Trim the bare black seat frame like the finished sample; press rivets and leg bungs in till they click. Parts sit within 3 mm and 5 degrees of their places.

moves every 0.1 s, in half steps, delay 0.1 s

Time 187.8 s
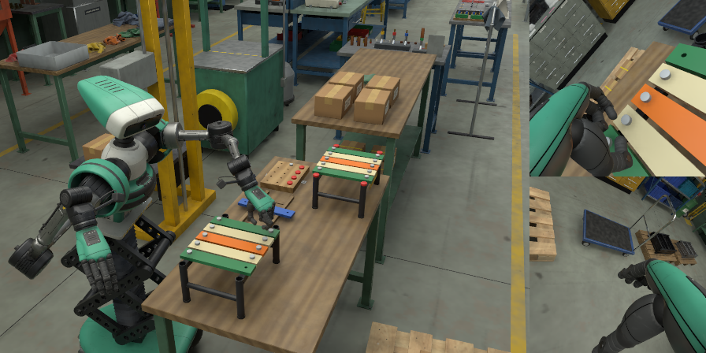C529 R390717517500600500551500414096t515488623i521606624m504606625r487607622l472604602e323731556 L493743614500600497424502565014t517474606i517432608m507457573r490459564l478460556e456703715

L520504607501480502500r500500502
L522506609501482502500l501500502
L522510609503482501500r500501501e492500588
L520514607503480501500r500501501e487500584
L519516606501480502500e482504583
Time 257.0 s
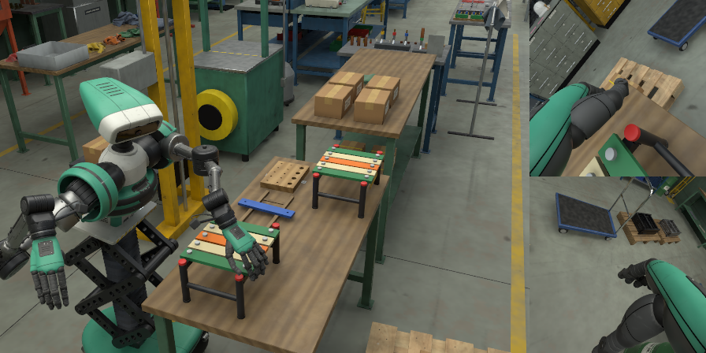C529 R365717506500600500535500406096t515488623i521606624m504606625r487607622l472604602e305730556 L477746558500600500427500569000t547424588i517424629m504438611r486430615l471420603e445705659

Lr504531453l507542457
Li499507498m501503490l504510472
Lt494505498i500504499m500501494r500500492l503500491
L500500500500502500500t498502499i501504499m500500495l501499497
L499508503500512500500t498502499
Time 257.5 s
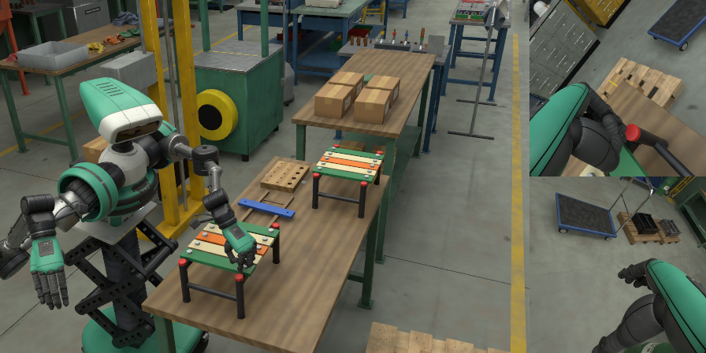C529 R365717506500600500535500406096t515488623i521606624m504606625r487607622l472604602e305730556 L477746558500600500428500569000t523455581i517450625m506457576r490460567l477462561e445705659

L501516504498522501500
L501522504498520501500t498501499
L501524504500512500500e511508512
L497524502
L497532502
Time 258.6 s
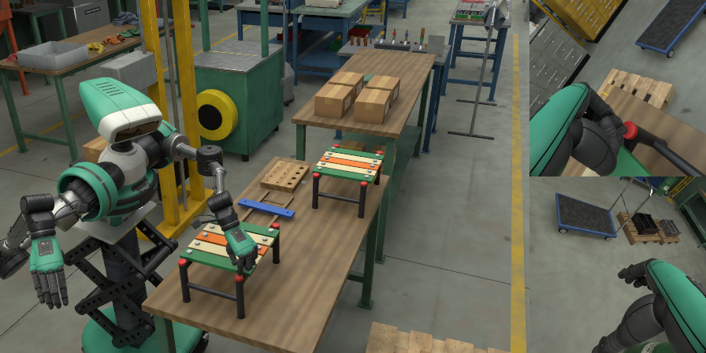C529 R364717507500600500535500406096t515488623i521606624m504606625r487607622l472604602e305730556 L477749559501600498437503578000t521456580i517453624m506457575r490460566l478461560e448707663

L501482509
L515474533503506501500
L526476560501512502500
L525500553501510502500
L513518530500506500500e522506531
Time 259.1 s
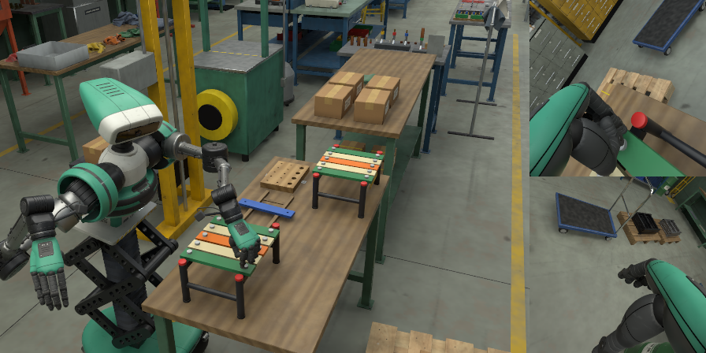C529 R364717506500600500535500406096t515488623i521606624m504606625r487607622l472604602e305730556 L481745567500600500442500581000t521456580i517452625m506457575r490460566l478461560e456707672

L502528511e510506515
L501532504
L499532503i500499500
L499532503
Li500498501
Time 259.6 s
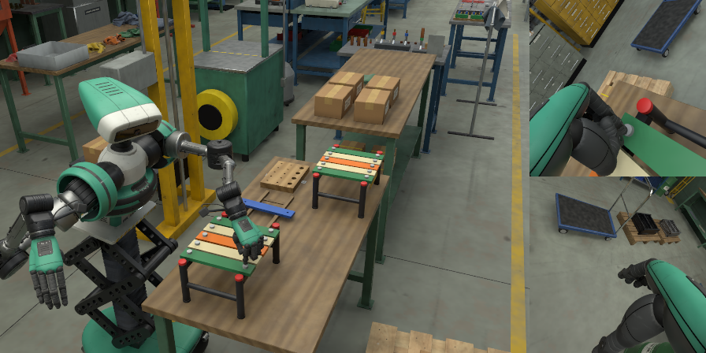C529 R364717507500600500535500406096t515488623i521606624m504606625r487607622l472604602e305730556 L482747569501600498443502582000t521456580i517453624m506457575r490460566l478461560e457707674

hold
L499526506i499497501
L501506509
L506486515i499498501
L522482543
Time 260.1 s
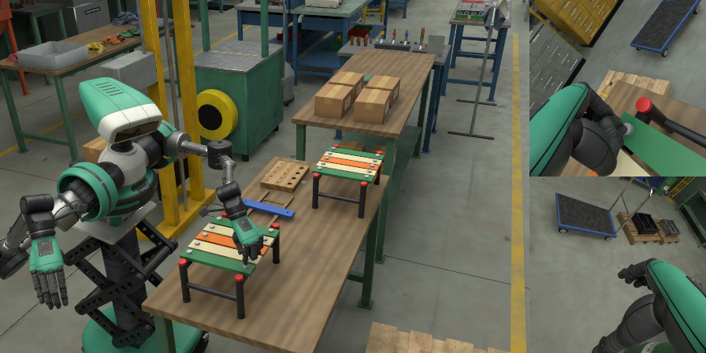C529 R364717506500600500535500406096t515488623i521606624m504606625r487607622l472604602e305730556 L482747570500600499443501582000t521456580i517452625m506457575r490460566l478461560e458707675

L531488566i500499500
L524508556i500501500
L512522528
L503530508i500501500e504506509
L498532501i500501500
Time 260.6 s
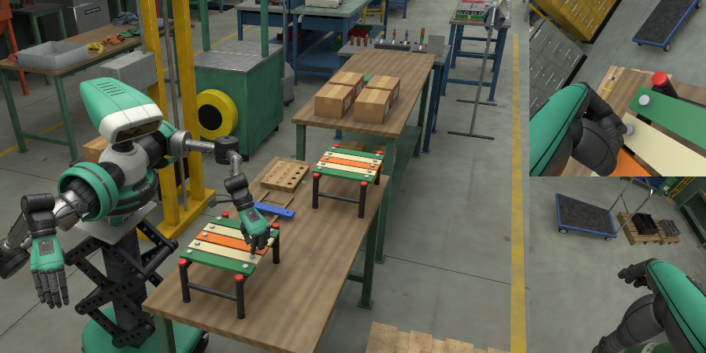C529 R364717507500600500535500406096t515488623i521606624m504606625r487607622l472604602e305730556 L487747581501600499443501582000t521456580i517452624m506457575r490460566l478461560e463708686

L499534503i500499500
hold
hold
Li500497501
L497530502i499496502
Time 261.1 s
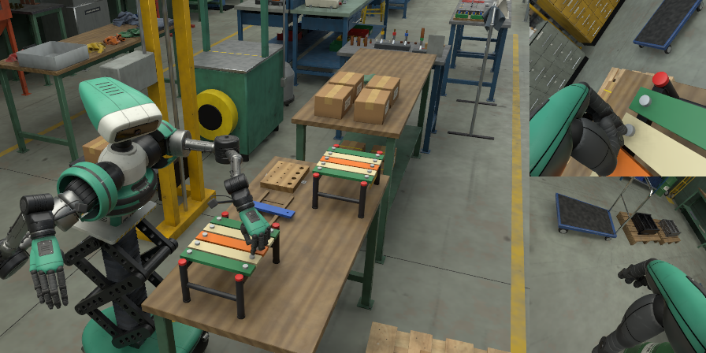C529 R364717507500600500535500406096t515488623i521606624m504606625r487607622l472604602e305730556 L487747581501600498443503582000t521456580i518454624m506457575r490460566l478461560e463708686

L499508506
L502488513i499497501
L518482541503492501500i500499500
L530486564500488500500i500501500
L525506558500490500500i500499500
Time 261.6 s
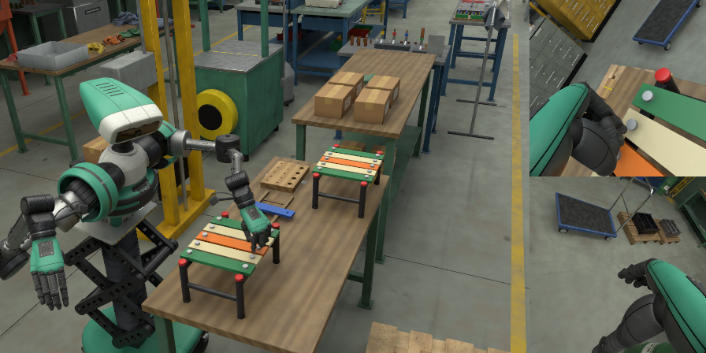C529 R365718506500600501535501406096t515488623i521606624m504606625r487607622l472604602e305730556 L490745587500600500440500580000t521456580i517453624m506457575r490460566l478461560e465707693

L512522531
L502530511501498502500i500499500e504506512
L498528501i499498501
L498530501i499496502
Li499497501
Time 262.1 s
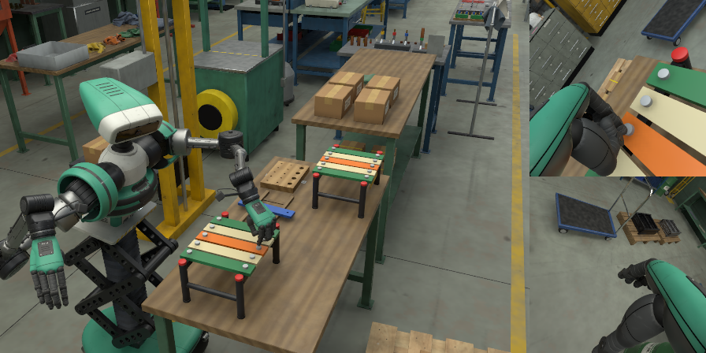C529 R364717506500600500535500406096t515488623i521606624m504606625r487607622l472604602e305730556 L492747593501600498437502578000t521456580i518454624m506457575r490460566l478461560e466708697

Li500498501
Li500498501
L498524501
L495504496i499496501
L491486484504504502500
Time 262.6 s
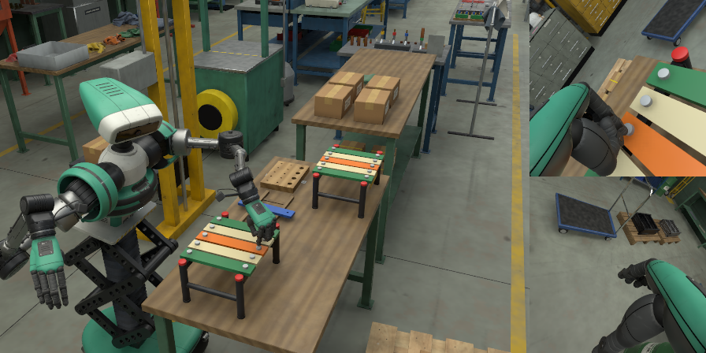C529 R364717507500600500535500406096t515488623i521606624m504606625r487607622l472604602e305731556 L492747593500600499437501578000t521456580i518454624m506457575r490460566l478461560e466708697

L480482453503508501500i499496501
L471488430502512499500i500498501
L474508445499510498500
L487524475
L498532497
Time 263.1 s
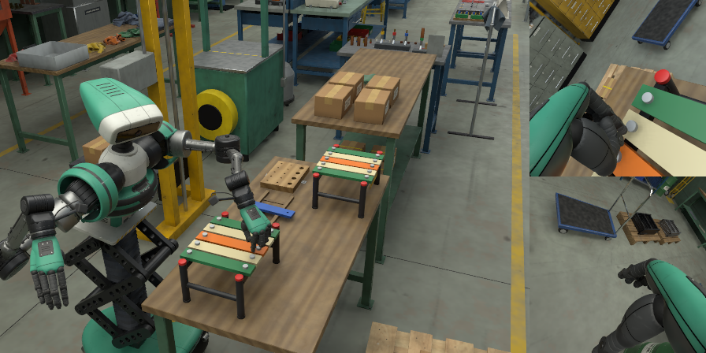C529 R364717506500600500535500406096t515488623i521606624m504606625r487607622l472604602e305730556 L487747581500600500443500582000t521456580i517452625m506457575r490460566l478461560e463708686

L499534503e501508504
L501534504i499497501
L501534504i499496501
Li499495502
hold
